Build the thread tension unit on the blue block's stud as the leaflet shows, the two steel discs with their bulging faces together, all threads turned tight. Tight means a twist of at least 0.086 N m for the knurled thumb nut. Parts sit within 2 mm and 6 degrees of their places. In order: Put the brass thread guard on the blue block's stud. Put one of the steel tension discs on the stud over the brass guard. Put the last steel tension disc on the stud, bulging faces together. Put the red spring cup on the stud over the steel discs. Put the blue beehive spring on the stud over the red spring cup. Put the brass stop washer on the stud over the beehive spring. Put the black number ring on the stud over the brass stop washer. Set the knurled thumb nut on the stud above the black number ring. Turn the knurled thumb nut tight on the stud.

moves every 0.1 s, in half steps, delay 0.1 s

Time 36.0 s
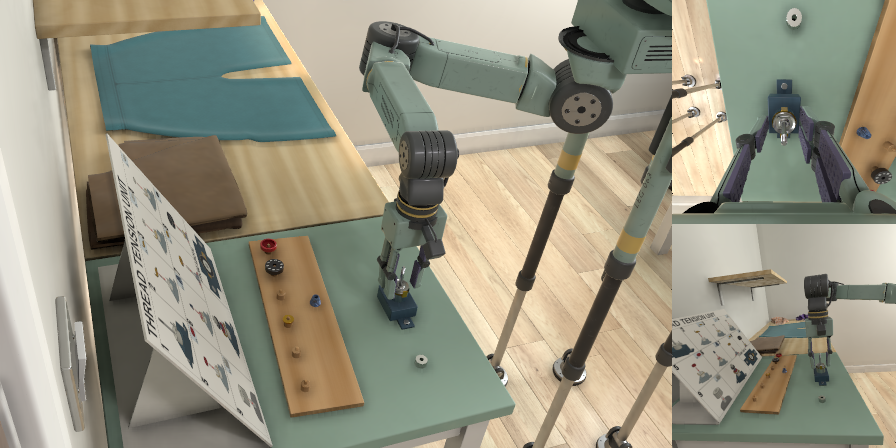C539 R546702472500600500406500467039e539647562

R497462503492504499500
R490438507486506498500
R473432516477510497500
R450446528469512495500e513524580
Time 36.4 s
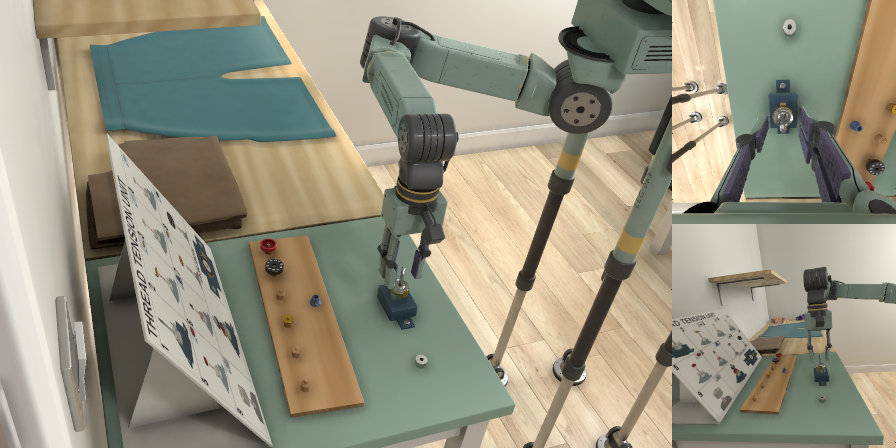C539 R545693473501600492404499471040e540645569

R426470539465516495500
R409492547465516495500
R403506551467516496500
R400514552465516495500
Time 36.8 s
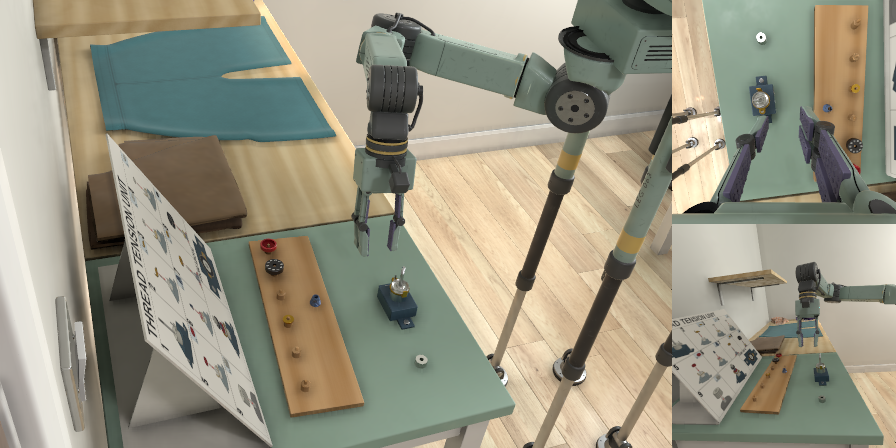C539 R529688481502595469402496481040e544655587

R400514552465516495500
R401514550465514495500
R398514551467516496500
R400516552467516496500
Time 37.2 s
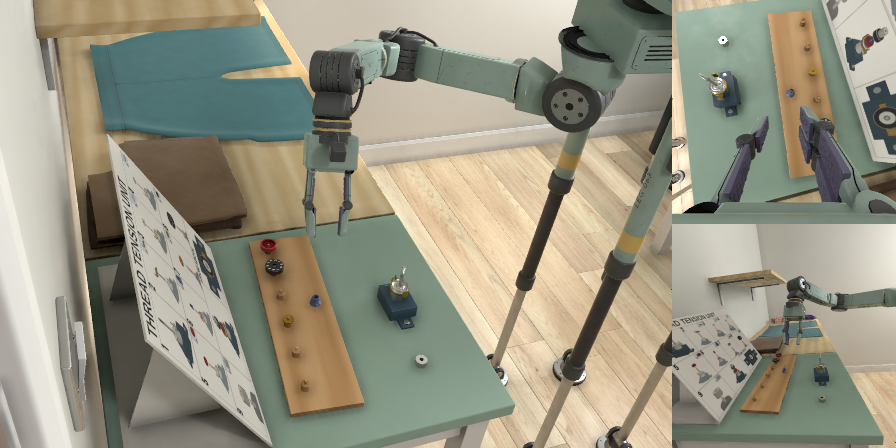C539 R509690491502584446400497493040e551670599

R412522546467514496500
R428538538469514497500
R452544525477512498500
R477536512487508501500
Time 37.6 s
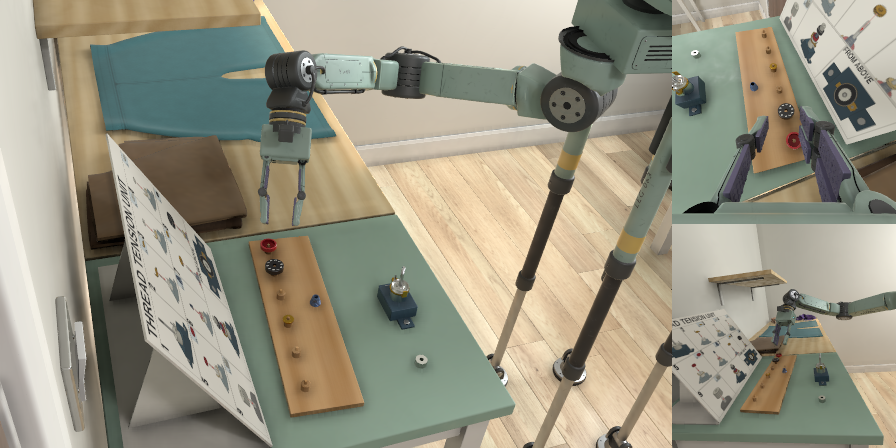C539 R492696500498570429400500503040e556683602

R495522502
R501512498
R501506498500500500500
R500504500
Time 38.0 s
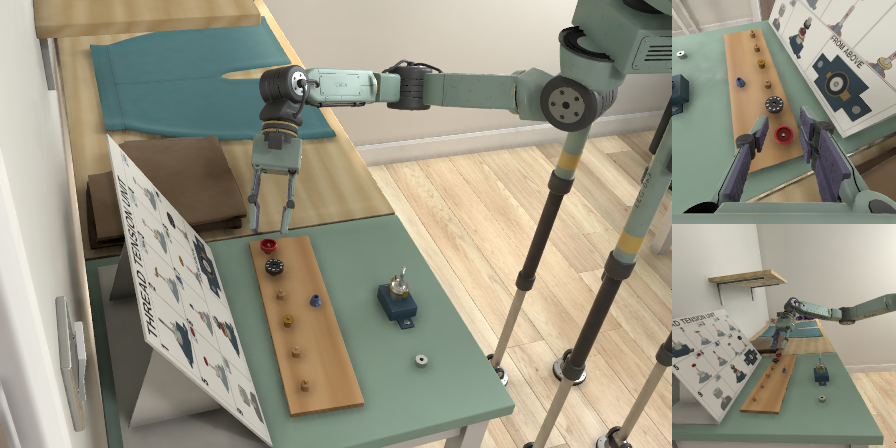C539 R490701500496567426400500505040e558686603

hold
hold
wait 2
R500506500
R500514500
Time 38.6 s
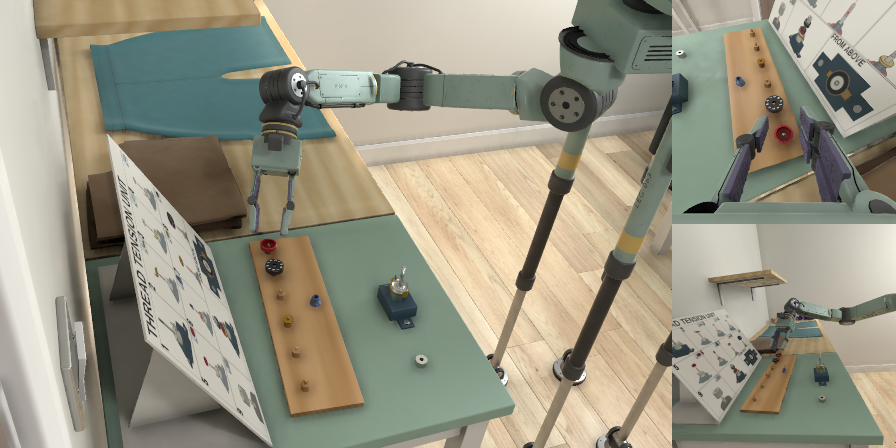C539 R490701501496567426400500505040e558686603

R502524501
R502528501
R500524500
R500516500
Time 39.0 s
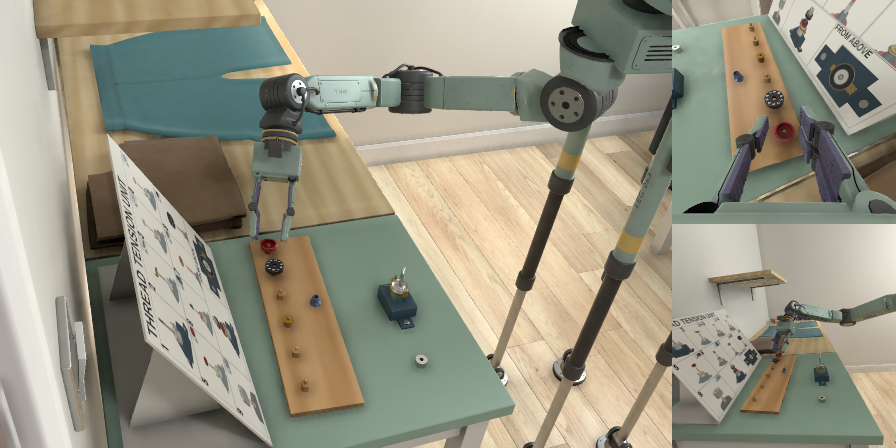C539 R491706501496567426400500505040e559689603

R500510500
R500506500
hold
hold
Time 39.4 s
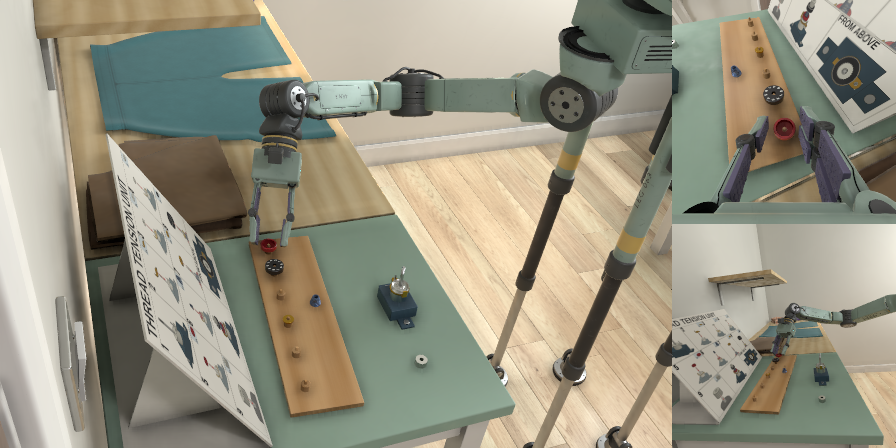C539 R490708501496567426400500505040e559690603

R500500500500500500483
hold
R500502500
hold
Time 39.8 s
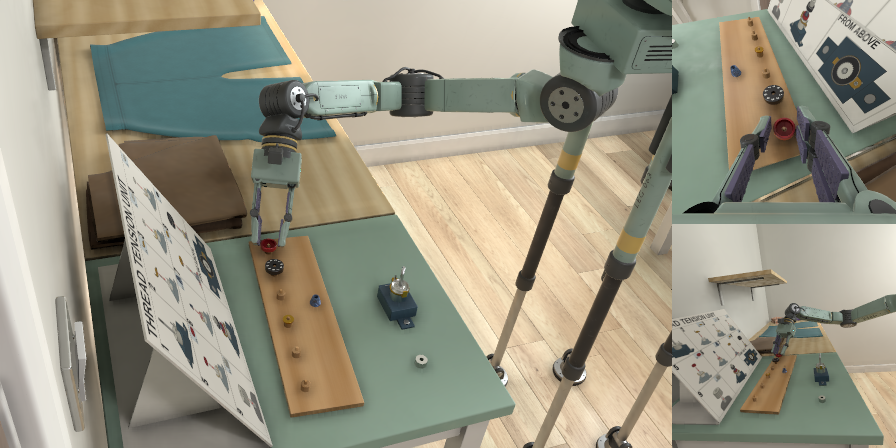C539 R490708501496567426400500505029e559690603

hold
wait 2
R500502500500500500492
hold
hold
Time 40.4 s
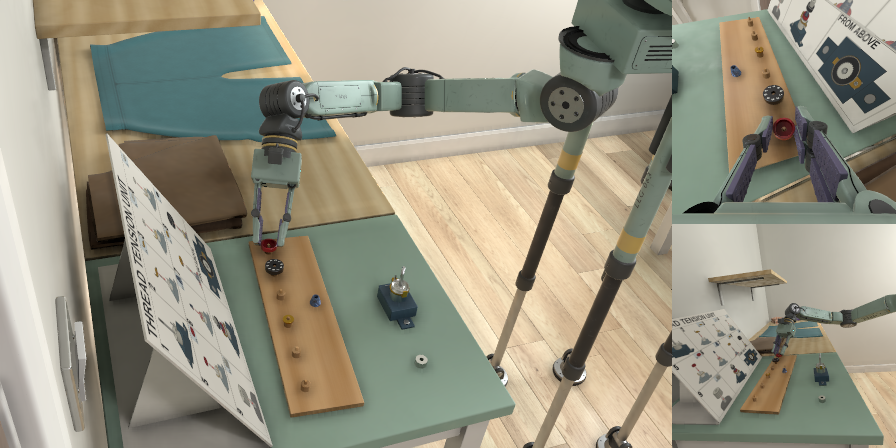C539 R490708501496567426400500505028e559690603

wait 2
R500488500
R503470499
R511442494
R528424486
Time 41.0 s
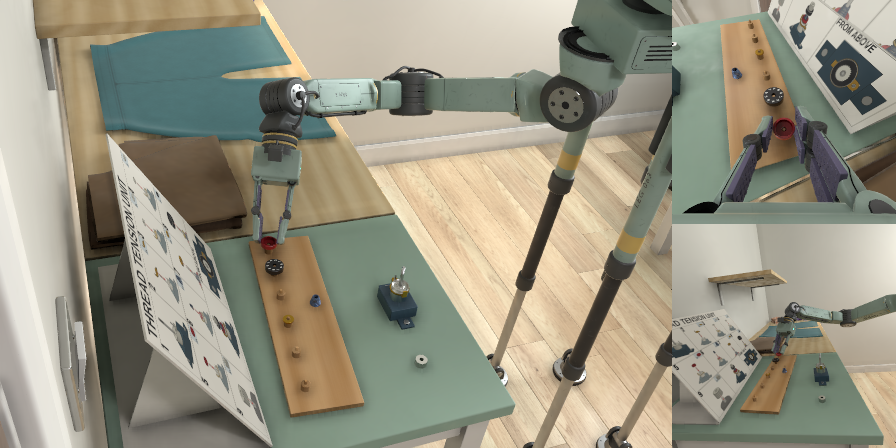C539 R491704501496567426400500505028e558687603

R557430471
R584450459e504492511
R598472452
R602480449
